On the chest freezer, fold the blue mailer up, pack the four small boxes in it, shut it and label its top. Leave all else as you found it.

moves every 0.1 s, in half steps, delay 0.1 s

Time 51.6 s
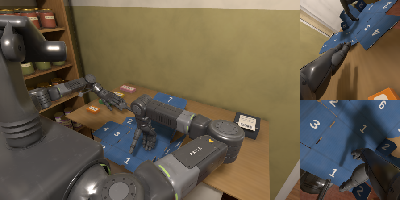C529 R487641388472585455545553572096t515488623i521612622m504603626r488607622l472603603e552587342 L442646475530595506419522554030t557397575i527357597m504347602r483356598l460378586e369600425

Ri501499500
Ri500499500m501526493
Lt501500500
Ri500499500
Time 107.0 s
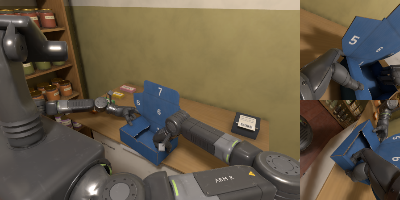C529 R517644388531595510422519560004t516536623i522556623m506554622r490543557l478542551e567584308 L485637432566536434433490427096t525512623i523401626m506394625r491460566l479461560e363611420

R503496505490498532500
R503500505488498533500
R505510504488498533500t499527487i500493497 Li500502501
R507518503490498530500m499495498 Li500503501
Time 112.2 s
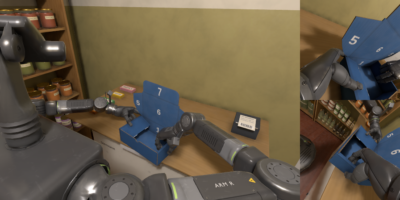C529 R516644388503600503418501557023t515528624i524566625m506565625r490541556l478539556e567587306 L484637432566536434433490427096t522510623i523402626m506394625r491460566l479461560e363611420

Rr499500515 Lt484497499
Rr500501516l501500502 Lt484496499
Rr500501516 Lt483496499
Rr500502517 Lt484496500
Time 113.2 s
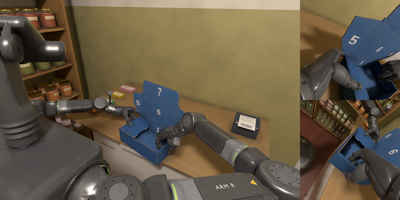C529 R517643388503600504418500557024t515527624i524566625m506566625r490539561l479539560e567587305 L484637432566537435433490427095t522509623i523404626m506394625r491460566l479461560e363611420

R506536499t500502500i500498500m500499500r500502513 L502512503t486498500i500502501
R506526499t500505500i500495500m500496500r500501507 L495500515t489498500
R506514499t500505500r500501505 L485484528t491499500
R506502499t500505500i500495500m500496500r500501504 L465478550t490498499
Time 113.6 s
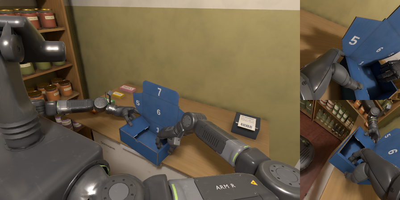C529 R517643388503600504418500557020t515529624i524564625m506565625r490539562l479539560e567587305 L484637432566537434433490427096t523509623i523403627m506394625r490460566l479461560e363611420

R504490500t500499500i500495500m500496500 L446482564t490498500i500499500e473494491
R504490500t500499500i500495500m500496501 L431490574i500491498e474496488
R502492499i500495500m500496501 L423494577t496498500i500490497e476498489
Ri500495500m500495500 L423494569503504498500t500500501i500492498e483502492
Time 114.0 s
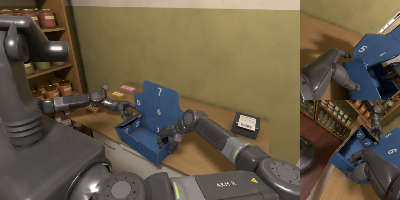C529 R518641388502600501418501557013t515531625i524558625m506559625r490540566l479539560e567586305 L475633444566537435433491427096t513509623i523403627m506394625r491460566l479461560e359610419

Ri500494500m500494500 L427496560510508496500t503503500i500496499e490504495
Ri500496500m500494500 L445494537522518491500t503504500e503508498
Rt500505499i499498499m500499499 L466492514535530485500
Rt500508498r500500498l500500498 L481490496548540482500t501502500
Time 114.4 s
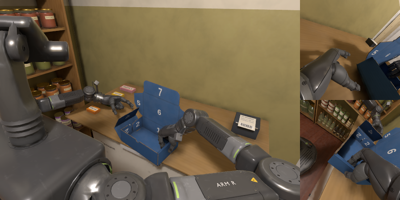C529 R518641388501600500418501557009t515529625i524554626m506554626r490540566l479539560e567586305 L462632455564539434430495429096t514510623i524394624m506394625r490460566l479461560e356610418

Rt500510498i499497499m500499499r500500497 L484492489551542480500
Rt500507499l500500497 L484490486553542479500
Ri499494498r500500497 L483490485553544479500
Ri499495498r500501498l501501498 L483490485554544480500
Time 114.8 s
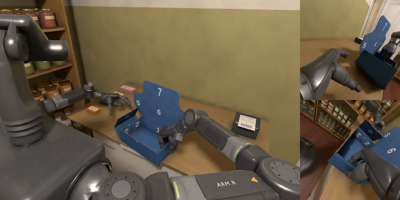C529 R518641388501600500418501557007t515532624i524554626m506553625r490540564l479539558e567586305 L458631455553552433416524452096t515513623i524394624m506394625r490460566l479461560e362613419

L485490483554544480500e525492513
L484490482554544480500e522488512
L484490482553544479500e521488511
L482490483551544480500
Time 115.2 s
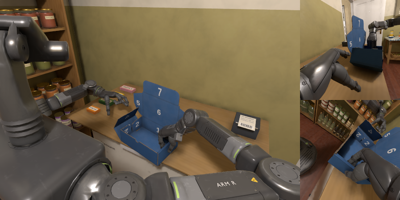C529 R518641388501600500418501557006t515532625i524554626m506553625r490541561l479540556e567586305 L454630452542569441412547491096t515512623i524394624m506394625r490460566l479461560e366612421

L482492483551544480500
L482490483554544480500
L482492483551542480500
L487494487535528488500
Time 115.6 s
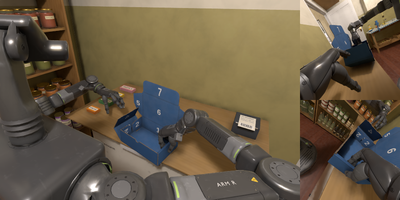C529 R518641388501600500418501557006t515532625i524554626m506553625r490541561l479540556e567586305 L451629450538582456423554534096t515512623i524394624m506394625r491460566l479461560e369610422

L493498493516512495500
hold
hold
hold
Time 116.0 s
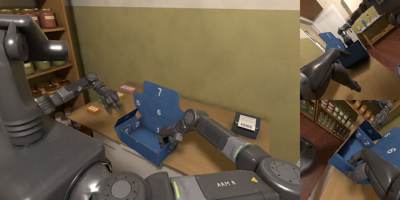C529 R518641388501600500418501557006t515532625i524554626m506553625r490541561l479540556e567586305 L449629449538587467434550557096t515512623i524394624m506394625r491460566l479461560e369610423

L501498497
hold
L500496496
R500500496 L497494492
L496496493
hold
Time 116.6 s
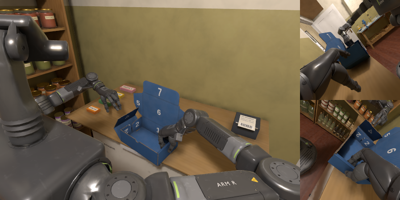C529 R518641388501600500418500557006t515532625i524554626m506553625r490541561l479540556e567586305 L448628448538587467434550556096t515512623i524394624m506394625r491460566l479461560e369610422

hold
Rt501506499i499496499m500498499r500500499l500500499
hold
R501498497t502511497i498494498m499496498 L504504495t500495501i500505501m500505500
Rt502518494i497490496m499493496l500500499 L511516488500502500500t500490501i500510501m500511500
Rt503523491i497488495m499490494r500501498l500501498 L518526484t500489501i500512501m500512500
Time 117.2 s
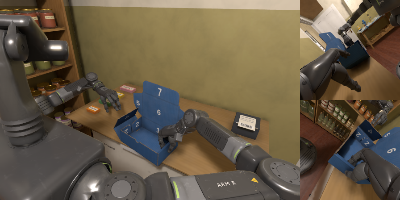C529 R518641388501600500418501557006t515532625i524554626m506553625r490541561l479540555e567586305 L448629448538587467434550556096t515511623i523395625m506395625r491460566l479461560e368610422

Ri497487495r500501497 L520530483t500487500i500512500m500512500
Rt503523492m499490495l500501498 L523522481503500501500t500488500i500511500m500512500
Rr500501498l500501498 L528510473504500502500t500498500i500499500m500501500e503502501
Rr499501498 L533496470505500504500t500490500i500504500m500505500r500500498l500499499
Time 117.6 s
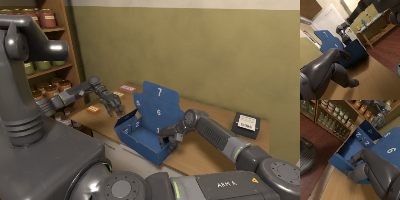C529 R518641388500600500418501557004t516533624i524553626m507552625r490542558l478541553e567586305 L452634445537587467434550557070t515496624i523411626m506411625r491460566l479461560e370613421

L535488469506500506500t500495500i500504500m500504500r499500500
L535484466507500507500t500495500i500503500
L537482465507500507500i500503500r500500501l500500501
L537482465507500507500t500493500i500503500m500503500r500500499l500501500
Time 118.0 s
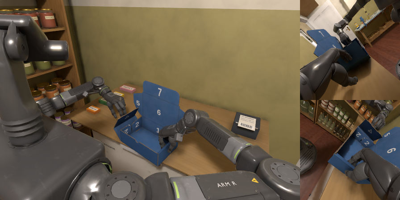C529 R518641388500600500418500557004t515533625i524553626m506552625r490543556l478542551e567586305 L459633439534589470433545559059t515489624i523415626m506416625r490460566l479461559e371612422

L537484465507500507500t501486499i500506500m500506499r500500497l500500497
L535484466507500507500t500501500i500501500m501500500r499500500l501500500
L537484465507500507500r500500501l500500501
L538484467507500507500i501497500
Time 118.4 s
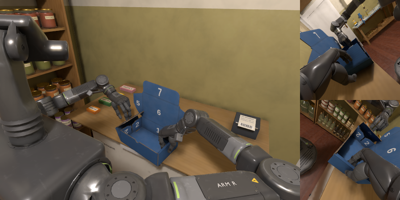C529 R518641388500600500418500557004t515533625i524553626m506552625r490543556l478542551e567586305 L466630433529592475431538561046t516481624i523420626m506420625r490460564l479461558e374611423

L535486466508500509500m500499500l500500501e524482511
L535492466510500513500
L534502467517500520500i500498499
L531512471522500524500
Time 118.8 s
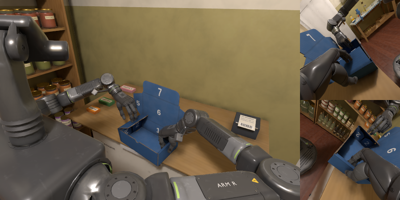C529 R518641388501600500418500557004t515533625i524553626m506552625r490543556l478542551e567586305 L473628427522595480428530563057t515489624i524417626m507417625r490460566l478461560e379608425

L526522477523500526500i500499500
Rt502523492 L519532481522500524500i500501500
L510540486517500520500
L505536492513500513500i500501500
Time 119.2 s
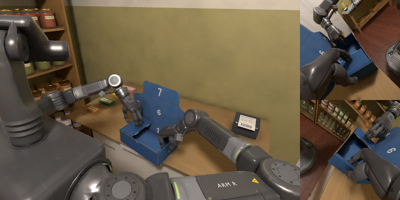C529 R518641388500600500418500557004t515533625i524553626m506552625r490543556l478542551e567586305 L478633423506600494425509566057t515489624i524416625m507418625r490460566l478461560e386604427

L501522497507500507500
Lm499499501
hold
hold
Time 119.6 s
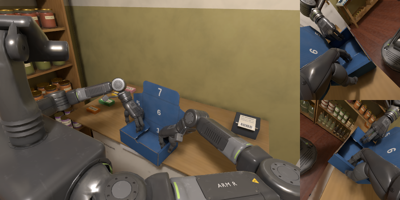C529 R518641388500600500418500557004t515533625i524553626m506552625r490543556l478542551e567586305 L479638422500600500425500566057t515489624i524417625m506417625r490460566l478461560e389604427

hold
hold
L496500500
Lm501501500
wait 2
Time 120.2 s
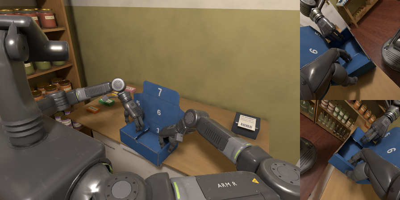C529 R518641388500600500418500557004t515533625i524553626m506552625r490543556l478542551e567586305 L478638422500600500425500566058t515489624i524417625m506416626r490460566l478461560e388604427

hold
L504504491515510493500t500495500i500505500
L507510484529520486500
Rt501523492 L504514483539518483500i500505500
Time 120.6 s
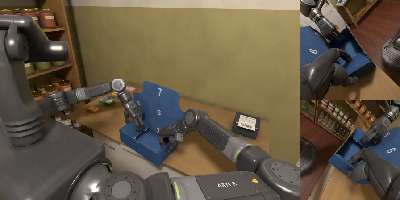C529 R518641388500600500418500557004t515533625i524553626m506552625r490543556l478542551e567586305 L479638422501600502426499567056t515489624i524418625m507417626r490460566l478461560e388604427

L496512490540506482500t500500499i500500501m500501500e466498498
L492512495539498483500t500491499i499502500m500505499r500500499l500500499
L490512499535496485500t500490499r500500498l501500498
L491512501529496494500t501492500i500504499r500500497l501500497
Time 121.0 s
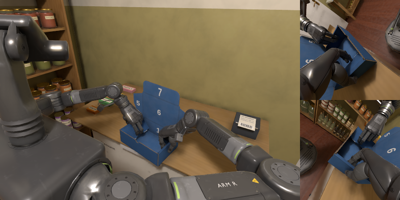C529 R518641387500600500418500557004t515533625i524553626m506552625r490543556l478542551e567586305 L479640421513595528430489571052t515486624i524420626m507418625r490460566l478461560e383604427

L492510503522494501500t501493500i500506500m500503500
L495510503515494505500t501493500i500507500m500503500r500499498l500499498
L495510503511494507500t501492499i499508499m500504499
L496508505507496507500t501491499i499508499m500505499r500499498
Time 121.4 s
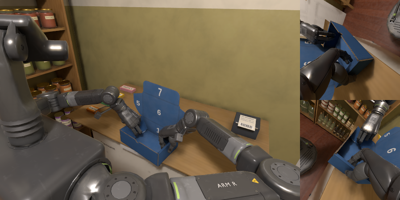C529 R518641387500600500418500557004t515533625i524553626m506552625r490543556l478542551e567586305 L478642422514589543428479566041t515479624i524424625m507423625r490460563l479461557e380605426

L493506504506496506500t501490498i499508499m500506499l500500499
L493504504t501490498i500508499m499505499
L492502505t501489498i500508499m499505500r500500499
L492500505t501489498i499509499m500505500
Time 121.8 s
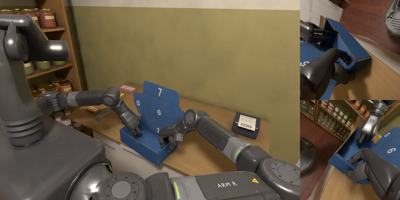C529 R518641388500600500418500557004t515533625i524553626m506552625r490543556l478542551e567586305 L477644423509588547427474563028t515473623i523430625m506430624r490459561l478460555e381604427

L492500505t501489498i499510498m500505500l501500499
Lt501488497i499513497m500506499r500499499
Ri496486494 Lt502486497i499515497m500507498
Lt502485496m500507498r500499499l500499499
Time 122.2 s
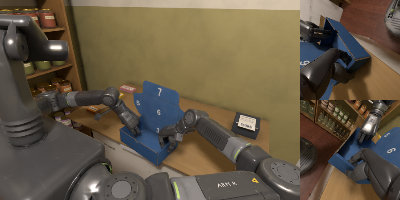C529 R518641388500600500418500557004t515534625i524554626m506552625r490543556l478542551e567586305 L476644424510588547427474563024t515470623i524430625m506433624r490459560l479460555e380604426

Lt502484495i498515496m500507497r500500499
Lt502482494m500507497
Lt502481494i498515496m500508497r500500499l500500499
hold
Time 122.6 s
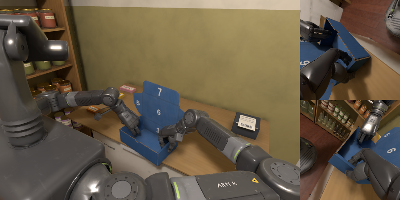C529 R518641388500600500418500557004t515534625i523554626m506552625r490543556l478542551e567586305 L476644424510588547427474563022t515470623i524432625m506434624r490458559l479459554e380604426

L496500500t502479493i498517495m500510497r499499499
Lt503478492i498517495r499499499
Lt503477492i498517495m499510496l500500499
Lt503477492i498516495m499510496r500500499
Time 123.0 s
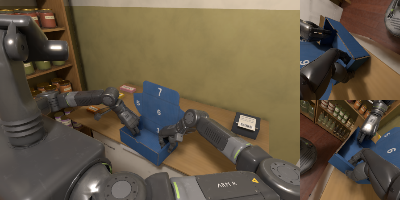C529 R518641388500600500418500557004t515534625i523553626m506552625r490543556l478542551e567586305 L476644424509588547427474563016t515467623i523435625m506437623r490458558l478459553e380604426

Lt504477492i498515495r500500499l500499499
Lt504477491i498514495m500508497r500500499
Lt504477490i499513495m500507497r500499499
Lt504476489i499514495m500508497
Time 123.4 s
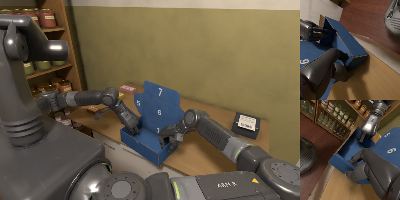C529 R518641387501600500418501557004t514533625i523553626m506552625r490543556l478542551e567586305 L476644424509588547427474563005t515462622i523442624m506443622r490457557l478458552e380604426

Lt504475489i498515495m500509497r500499499l500500499
Lr500500499
Lt504474488
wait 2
Rt501523491i498488495 L498500501486502504500
L498498504472504508500
L499498506463504509500
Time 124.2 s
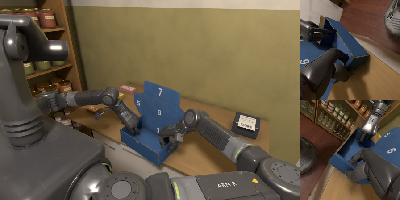C529 R518641387501600500418501557004t514533625i523553626m506552625r490543556l478542551e567586305 L476644424509589545427475564005t515463623i522442625m506444623r490457556l478458551e380604426

L499498506463504509500
L497498507463504509500
L497500507463504509500
L497510507462504507500t503475489i498516493m499509495
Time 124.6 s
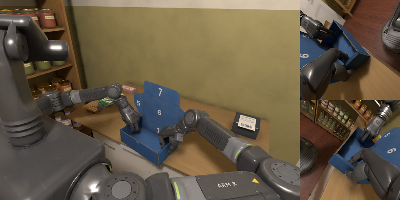C529 R518641387501600500418501557004t514533625i523553626m506551625r490543556l478542551e567586305 L475643425504597523430487570004t515462622i522442625m506444623r490457556l478458551e383604427

L496522505464504506500
L496526505473502505500i499513494m500507496
Lt505470486i499511495
hold
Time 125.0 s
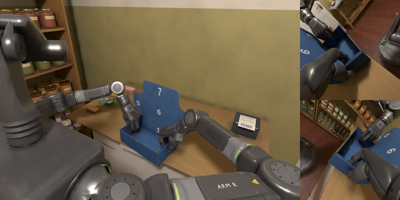C529 R518640387501600501418500557004t514533625i523553626m506552625r490543556l478542551e567586305 L475643424502600504433499574004t514465624i522445624m505446621r490456555l478458551e387606426

hold
L494528506t504473488i498509496m499504498
L494530506t504476490i499507497m499503499
Lt503478491m500502499
Lt503479492i499506498m500501500
Lt503480492
L494530506492496505500i499505498
